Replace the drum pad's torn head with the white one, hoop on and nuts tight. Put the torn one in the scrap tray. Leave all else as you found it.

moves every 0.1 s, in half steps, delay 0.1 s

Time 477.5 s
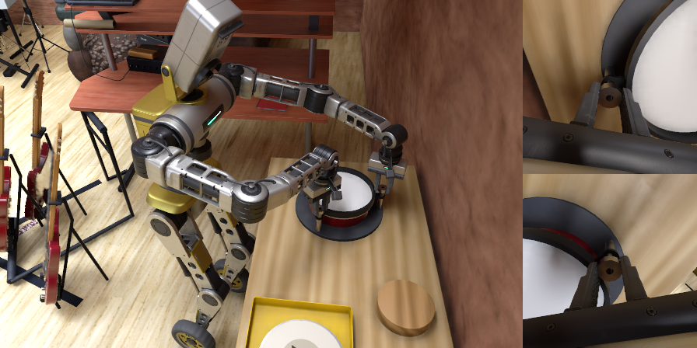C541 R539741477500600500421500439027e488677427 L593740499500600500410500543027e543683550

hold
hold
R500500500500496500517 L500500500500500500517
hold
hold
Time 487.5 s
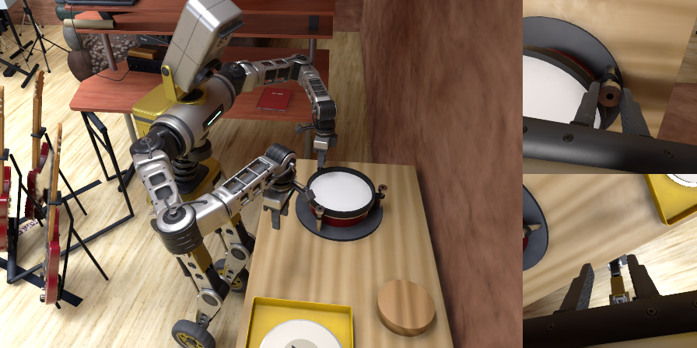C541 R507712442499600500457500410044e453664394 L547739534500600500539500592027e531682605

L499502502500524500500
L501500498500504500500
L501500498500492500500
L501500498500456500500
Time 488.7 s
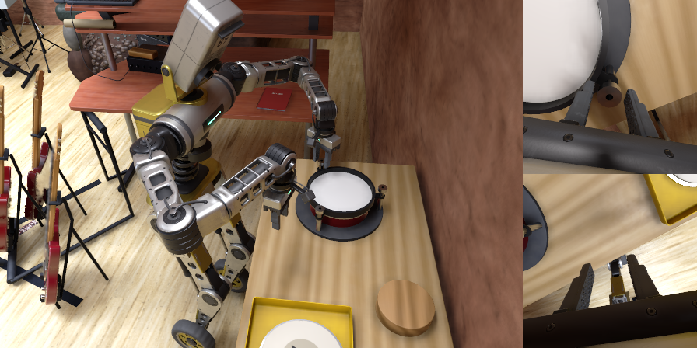C541 R507712442499600500457500410044e453664394 L547740534500600500427500568040e531684605

L500500500500392500500
L500500500500390500500
L500500500500390500500
L500500500500392500500
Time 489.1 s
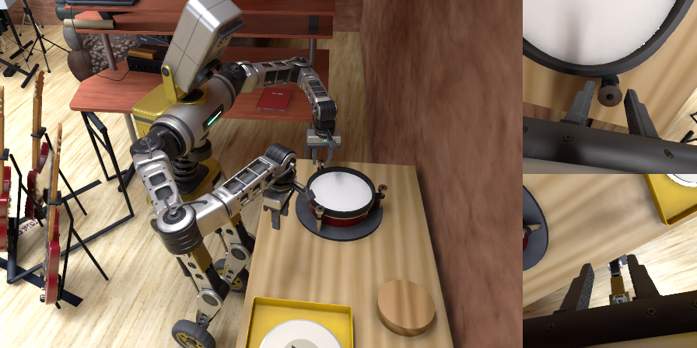C541 R507712442499600500457500410044e453664394 L547739534500600500400500495040e531685605

L500500500500392500500
L500500500500392500500
L500500500500390500500
L500500500500390500500e500500500
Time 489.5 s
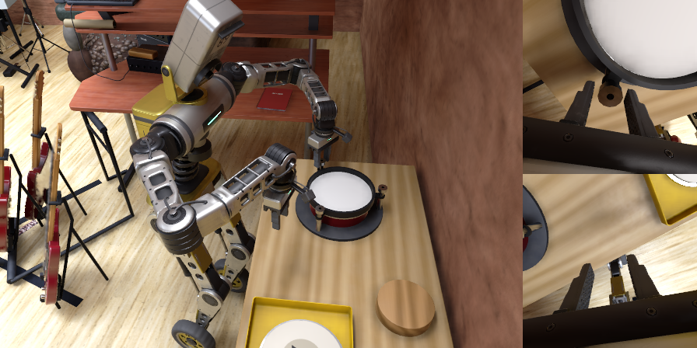C541 R507712442499600500457500410044e453664394 L547739534500600500434500425040e530687605

L500500500500392500500
L500500500500392500500
L500500500500390500500
L500500500502390501500
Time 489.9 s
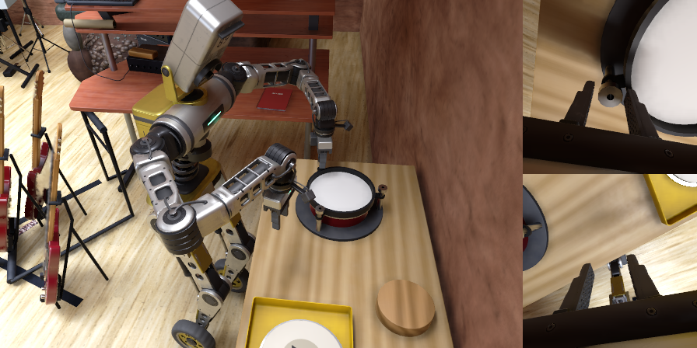C541 R507712442499600500457500410044e453664394 L547739534500600499508499400040e530687605

L500500500502392501500
L500500500500392500500
L500500500500390500500
L500500500500390500500e500500500
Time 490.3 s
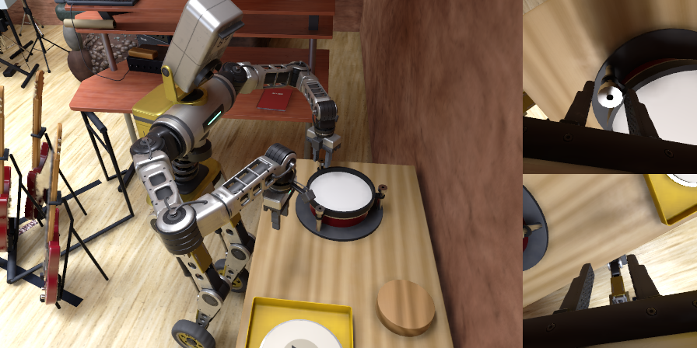C541 R507712442499600500457500410044e453664394 L547739534500600500577500437040e530689604

L500500500500398500478
L500500500500434500500
L500500500500472500500
hold
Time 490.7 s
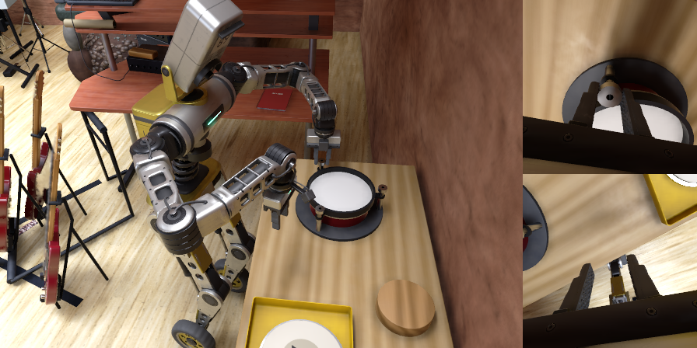C541 R507712442499600500457500410044e453664394 L547739534500600500600500491029e530690604

hold
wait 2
L500502500500546500500
L500502500500592500500
L500502500500610500500
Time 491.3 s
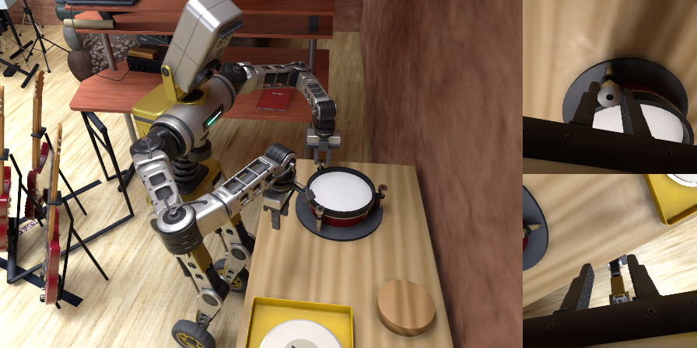C541 R507712442499600500457500410044e453664394 L547739534500600500598500480029e530690604

L500502500500612500500
L500502500500612500500
L500502500500612500500
L499502502500612500500
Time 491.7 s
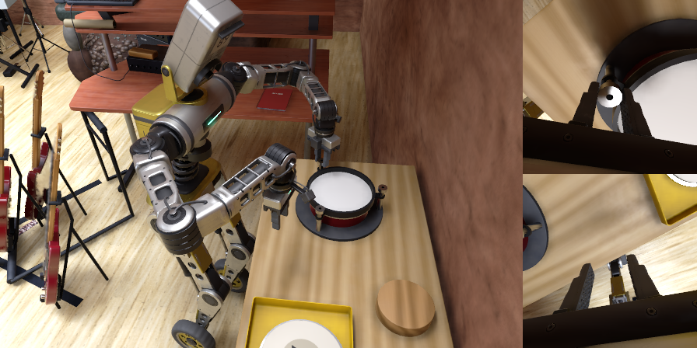C541 R507712442499600500457500410044e453664394 L547739534500600500553500415029e530689604

L499502502500612500500
L499502502500612500500e503488499
L499502502500612500500
L499502502500612500500
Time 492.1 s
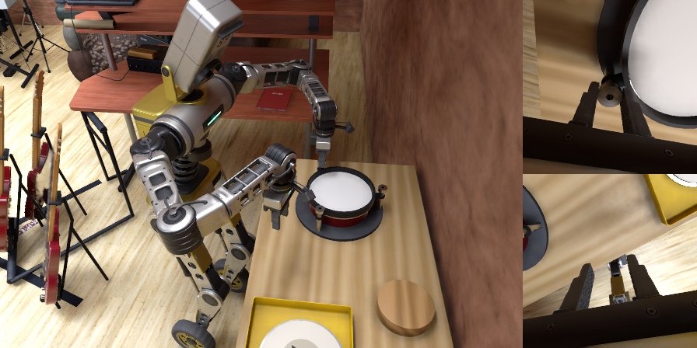C541 R507712442499600500457500410044e453664394 L547739534500600500474500404029e530687604

L499502502500612500500
L499502502500612500500
L499502502500612500500
L499502502500612500500
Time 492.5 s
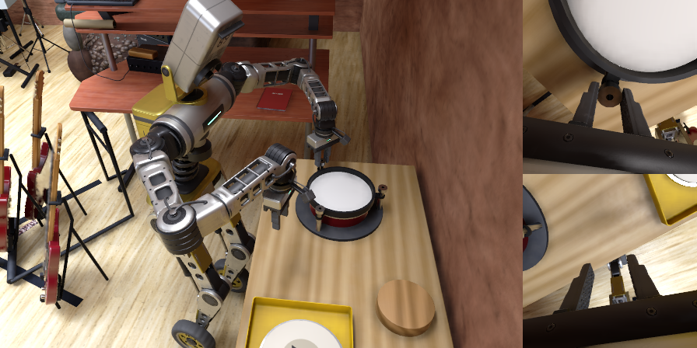C541 R507712442499600500457500410044e453664394 L547739534500600500411500454029e531686604

L499502502500612500500
L499502502500612500500
L499502502500612500500
L499502502500612500500e502488501
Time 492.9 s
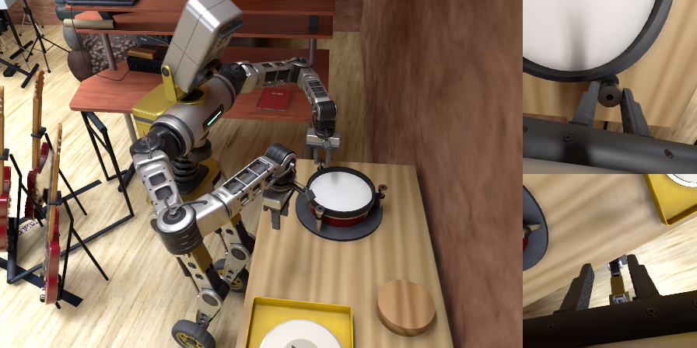C541 R507712442499600500457500410044e453664394 L547739534500600500406500533029e531685604

L501502503500614500500
L501502503500614500500
L501502503500612500500
L502502501500612500500
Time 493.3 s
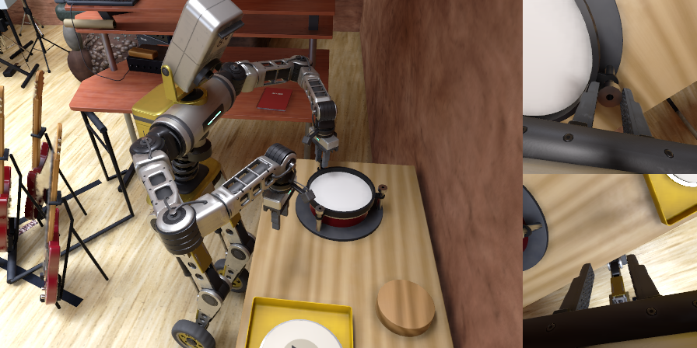C541 R507712442499600500457500410044e453664394 L547740534500600500461500592029e531684605

L500502500500612500500
L500502500500612500500
L500502500500612500500
L500502500500612500500
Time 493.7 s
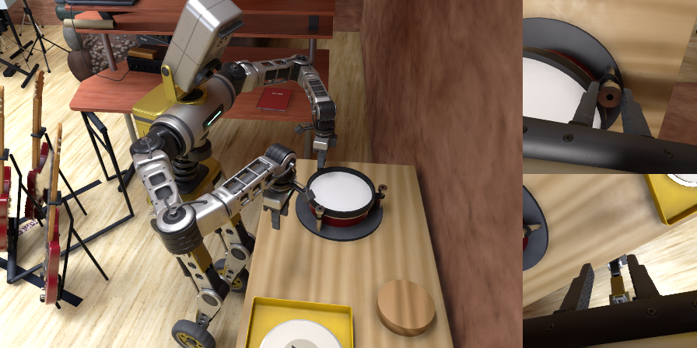C541 R507712442499600500457500410044e453664394 L547740534500600500541500591029e531683605

L500502500500604500511
L500502500500566500500
L502500501500526500500
hold
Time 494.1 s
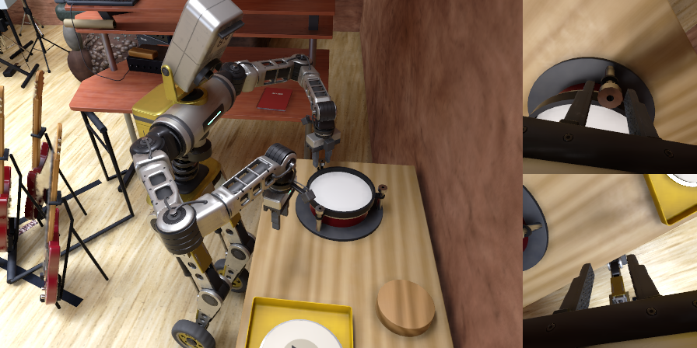C541 R507712442499600500457500410044e453664394 L547740534500600500590500544040e531683605

L500500500500492500500
L501500498500452500500
L500500500500412500500e502496497
L500500500500394500500
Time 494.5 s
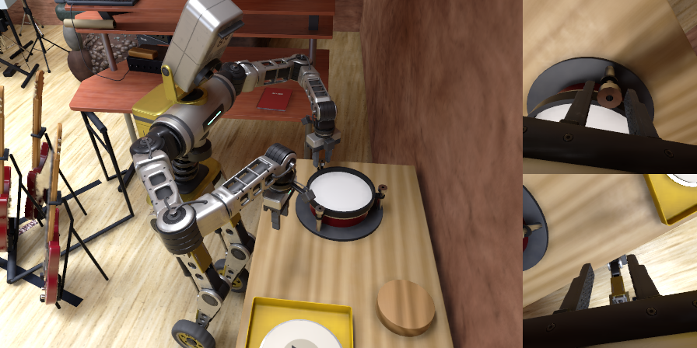C541 R507712442499600500457500410044e453664394 L547740534500600500584500554040e531683605

L500500500500390500500
L500500500500388500500
L500500500500388500500
L500500500500388500500
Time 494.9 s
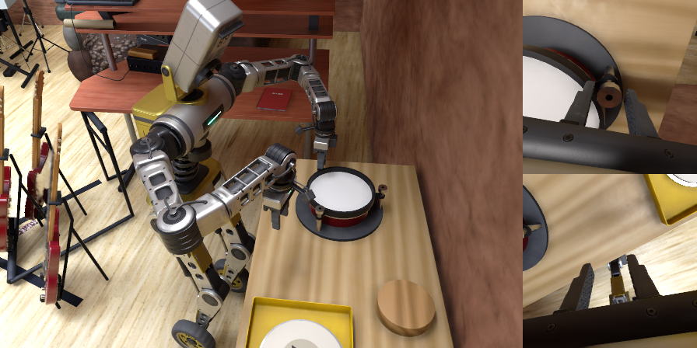C541 R507712442499600500457500410044e453664394 L547740534500600500519500598040e531683605

L500500500500388500500
L500500500500390500500
L500500500500390500500
L500500500500388500500
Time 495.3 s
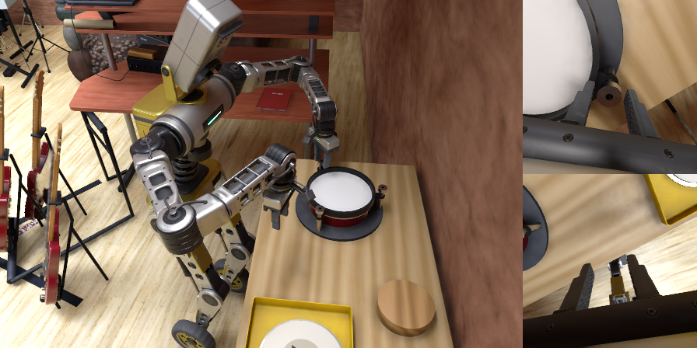C541 R507712442499600500457500410044e453664394 L547740535500600500442500581040e531684605

L498500499500388500500e501498498
L498500499500388500500
L500500500500388500500
L500500500500390500500
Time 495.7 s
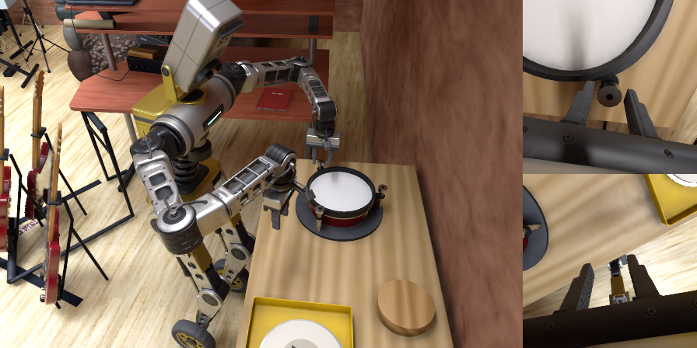C541 R507712442499600500457500410044e453664394 L547740534500600500400500502040e531685605

L500500500500390500500
L500500500500388500500
L500500500500388500500
L500500500500388500500
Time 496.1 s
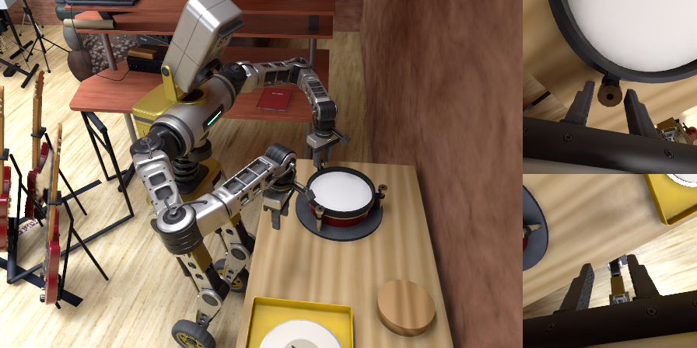C541 R507712442499600500457500410044e453664394 L547740534500600500423500436040e530686605

L500500500500388500500
L500500500500390500500e500500500
L500500500500390500500
L500500500500388500500
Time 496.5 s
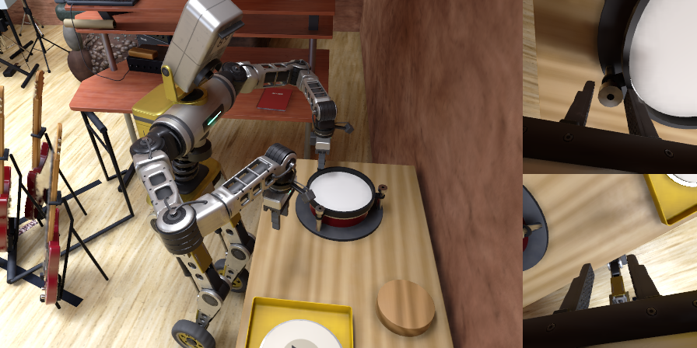C541 R507712442499600500457500410044e453664394 L547740534500600499494499400040e530688605

L500500500502388501500
L500500500502388501500
L500500500500388500500
L500500500500390500500
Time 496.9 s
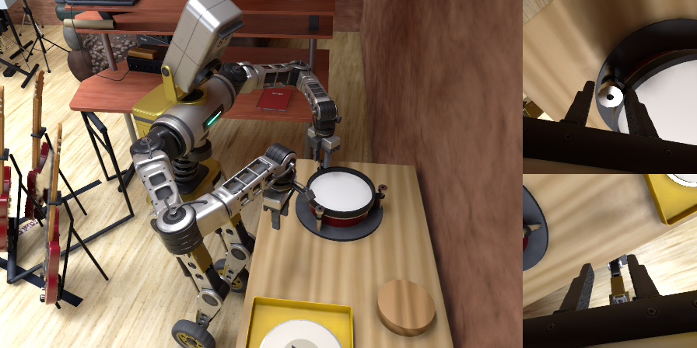C541 R507712442499600500457500410044e453664394 L547740534500600500569500428040e530689604

L500500500500396500478
L500500500500432500500
L500500500500472500500
hold
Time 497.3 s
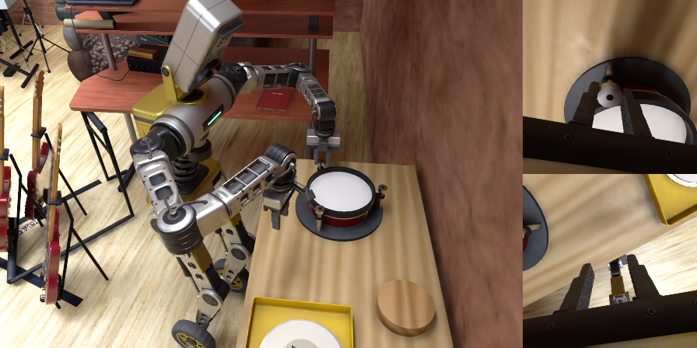C541 R507712442499600500457500410044e453664394 L547740534500600500599500489029e529691604

hold
L500500500500500500500
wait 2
L500500500500546500500
L500500500500590500500e503486502
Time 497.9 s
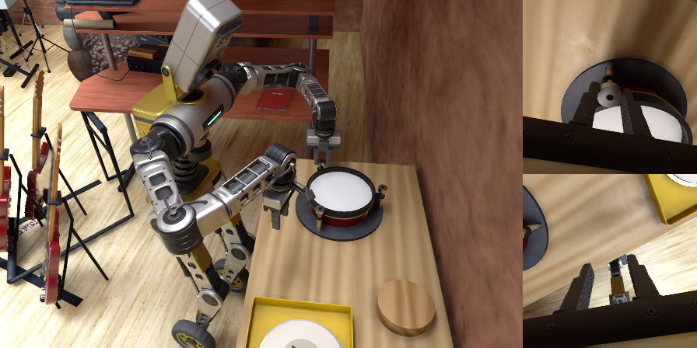C541 R507712442499600500457500410044e453664394 L547740534500600500599500488029e529691604

L500500500500610500500
L500500500500612500500
L500500500500612500500
L500500500500612500500
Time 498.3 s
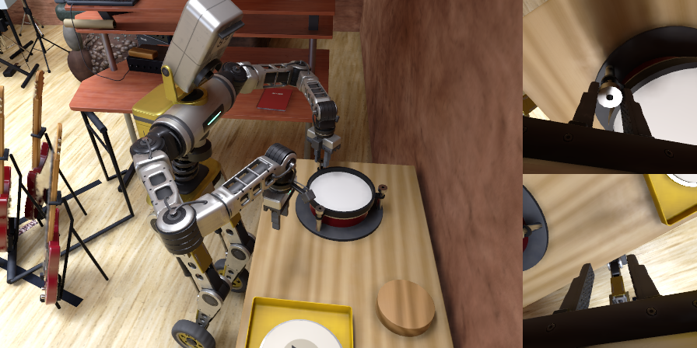C541 R507712442499600500457500410044e453664394 L547740534500600500561500420029e530689604

L499500502500612500500
L499500502500612500500
L499500502500612500500
L499500502500610500500
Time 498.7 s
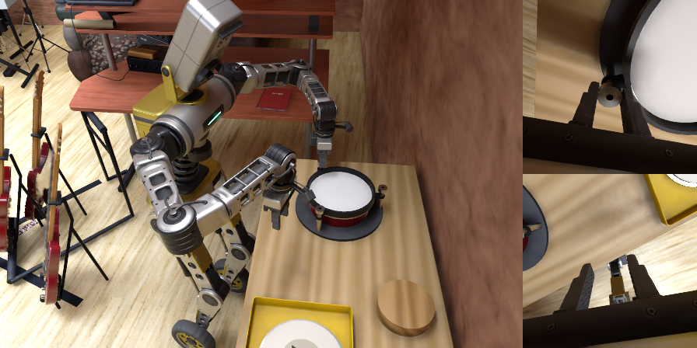C541 R507712442499600500457500410044e453664394 L547740534500600500483500401029e530688604

L499500502500610500500
L499502502500612500500
L499502502500612500500e502488501
L499502502500612500500
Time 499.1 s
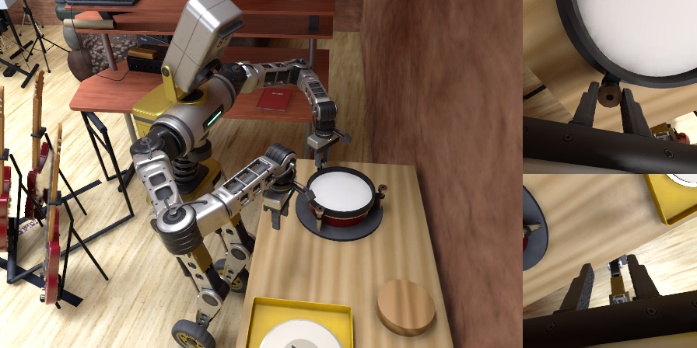C541 R507712442499600500457500410044e453664394 L547740534500600500411500454029e531686604

L499502502500612500500
L499502502500612500500
L499502502500612500500
L499502502500612500500
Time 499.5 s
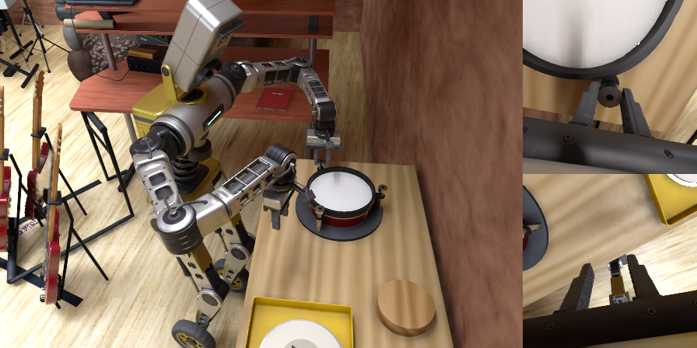C541 R507712442499600500457500410044e453664394 L547740534500600500403500524029e531685604

L499502502500612500500
L499502502500612500500
L501502503500612500500
L501502503500612500500
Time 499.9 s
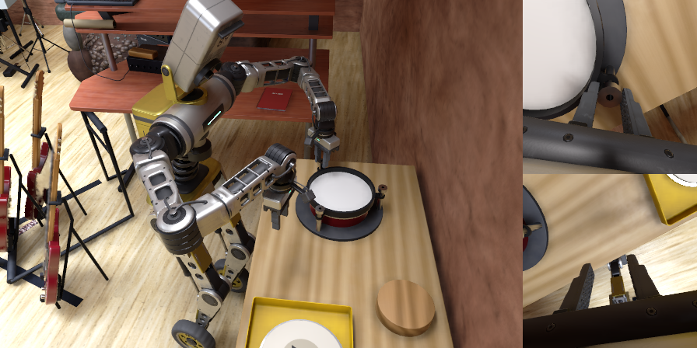C541 R507712442499600500457500410044e453664394 L547740534500600500451500587029e531684605

L502502501500612500500
L500502500500612500500e503490499
L500502500500612500500
L500502500500612500500
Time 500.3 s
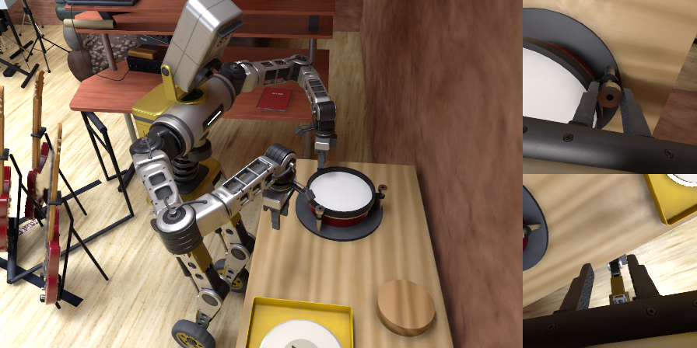C541 R507712442499600500457500410044e453664394 L547740534500600500531500595029e531683605

L500502500500612500500
L500502500500604500511
L500502500500566500500
L502500501500518500500
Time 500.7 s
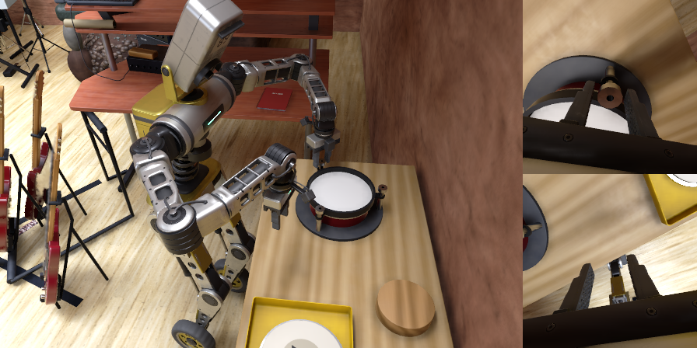C541 R507712442499600500457500410044e453664394 L547740534500600500588500547040e531682605

L502498501500458500500
L500498500500412500500
L500500500500392500500
L500500500500390500500
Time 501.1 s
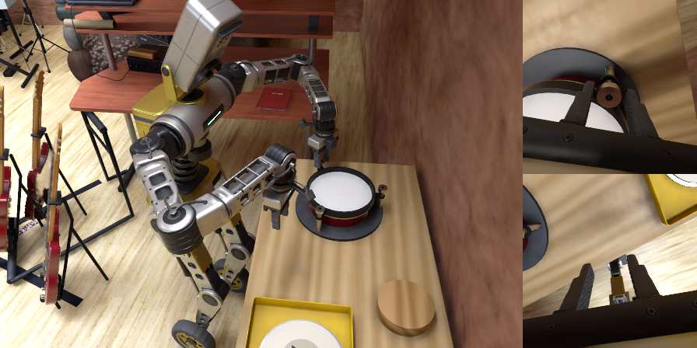C541 R507712442499600500457500410044e453664394 L547740534500600500564500577040e531683605

L500500500500388500500e501498498
L499500497500388500500
L500500500500388500500
L500502500500390500500
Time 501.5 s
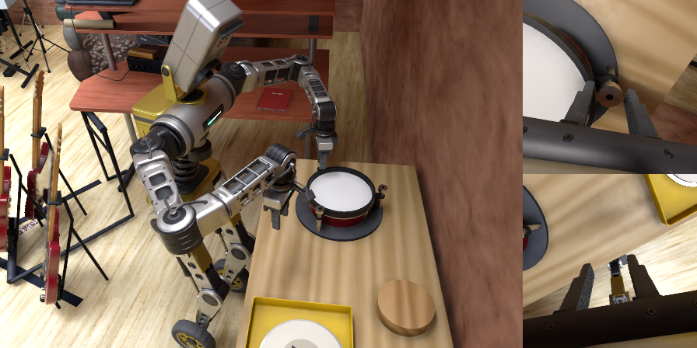C541 R507712442499600500457500410044e453664394 L547740534500600500488500599040e531683605

L500500500500390500500
L500500500500388500500
L500500500500388500500
L500500500500388500500
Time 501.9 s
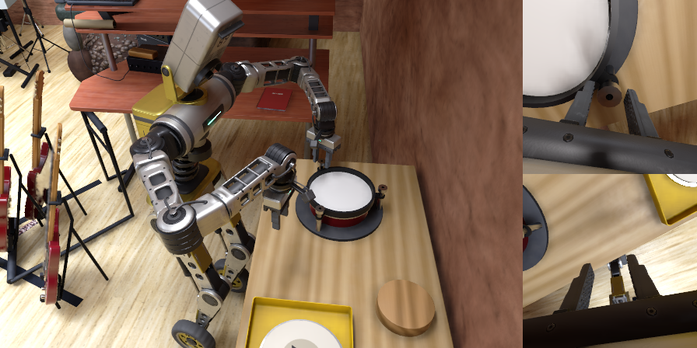C541 R507712442499600500457500410044e453664394 L547740534500600500419500559040e531685605

L500500500500388500500
L500500500500388500500e500500500
L500500500500390500500
L500500500500390500500
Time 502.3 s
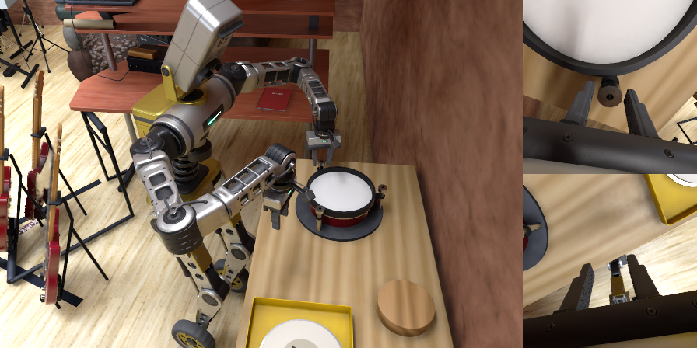C541 R507712442499600500457500410044e453664394 L547740534500600500402500481040e531686605

L500500500500388500500
L500500500500388500500
L500500500500388500500
L500500500500390500500
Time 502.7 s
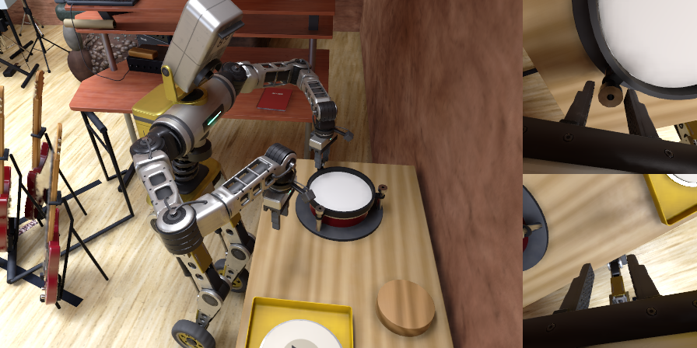C541 R507712442499600500457500410044e453664394 L547740534500600500447500415040e530687605

L500500500500390500500
L500500500500388500500e501498498
L500500500500388500500
L500500500500388500500
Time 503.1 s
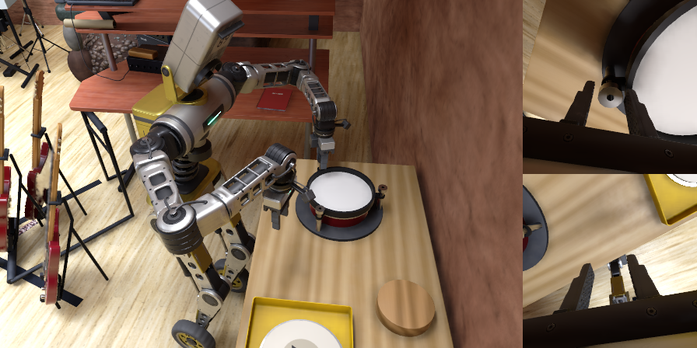C541 R507712442499600500457500410044e453664394 L547740534500600500526500403040e530688605

L498500499502388501500
L500500500502390501500
L500500500500390500500
L500500500500396500478
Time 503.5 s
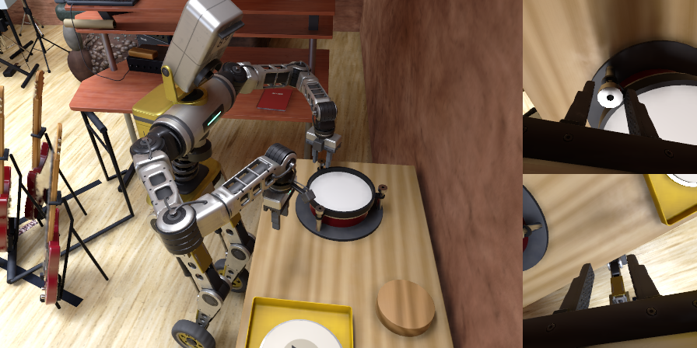C541 R507712442499600500457500410044e453664394 L547740534500600500588500452040e530689604

L500500500500432500500
L500500500500470500500
hold
hold
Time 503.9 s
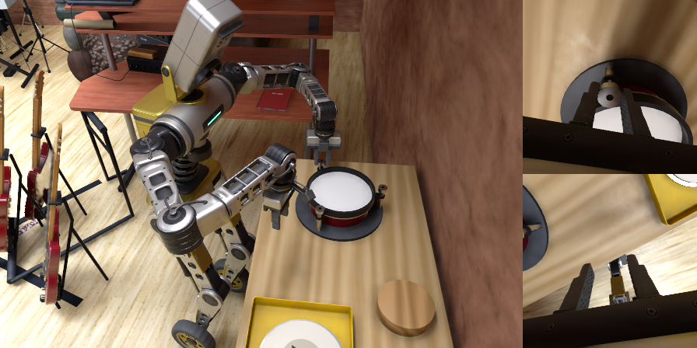C541 R507712442499600500457500410044e453664394 L547740534500600500600500493028e529691604

L500500500500546500500
L500500500500592500500
L500500500500610500500
L500500500500612500500
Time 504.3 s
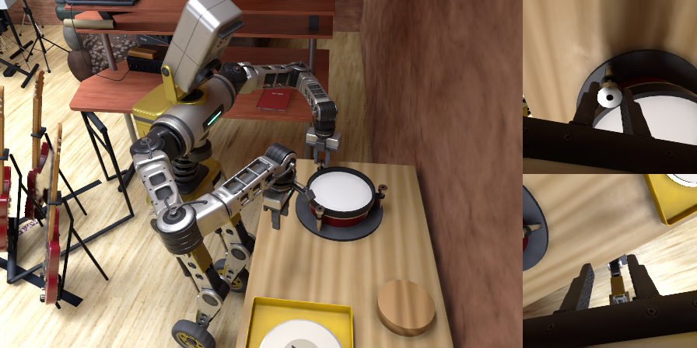C541 R507712442499600500457500410044e453664394 L547740534500600500588500452028e529690604

L500500500500612500500e503486502
L500500500500612500500
L499502502500612500500
L499502502500612500500
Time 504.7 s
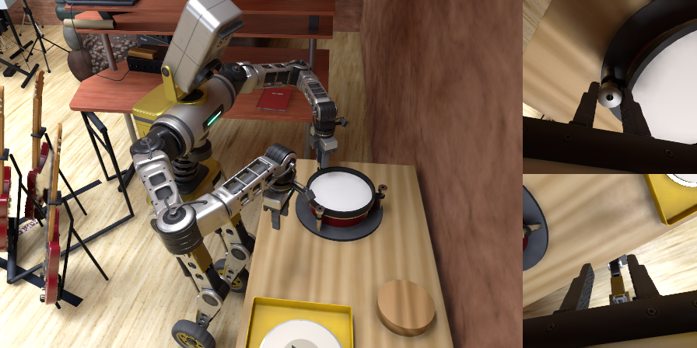C541 R507712442499600500457500410044e453664394 L547740534500600500525500403028e530688604

L499502502500612500500
L499502502500612500500
L499502502500612500500
L499502502500612500500
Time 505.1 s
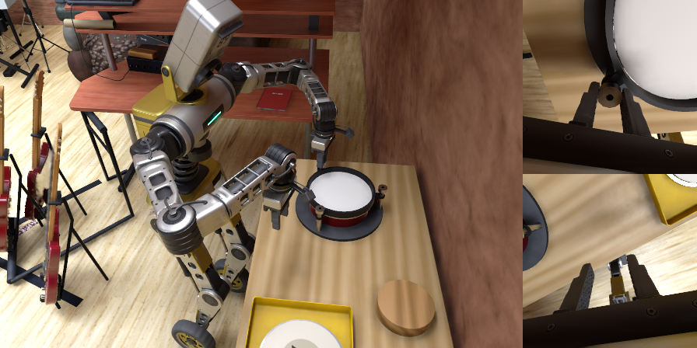C541 R507712442499600500457500410044e453664394 L547740534500600500446500416028e530687604

L499502502500612500500
L499502502500612500500
L499502502500612500500
L499502502500612500500e502488501
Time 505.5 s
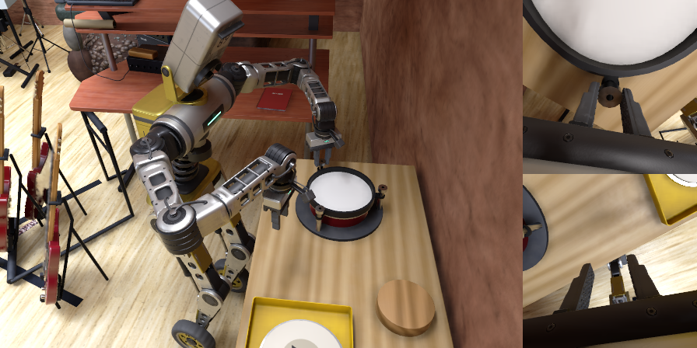C541 R507712442499600500457500410044e453664394 L547740534500600500401500483028e530686605

L499502502500612500500
L499502502500612500500
L499502502500612500500
L499502502500612500500
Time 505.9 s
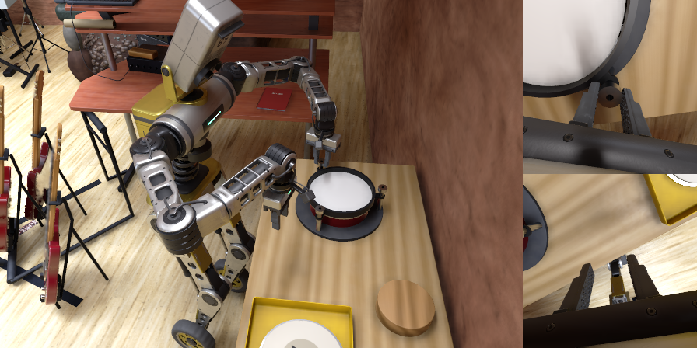C541 R507712442499600500457500410044e453664394 L547740534500600500420500560028e531684605

L499502502500612500500
L499502502500612500500
L500502500500612500500
L500502500500612500500
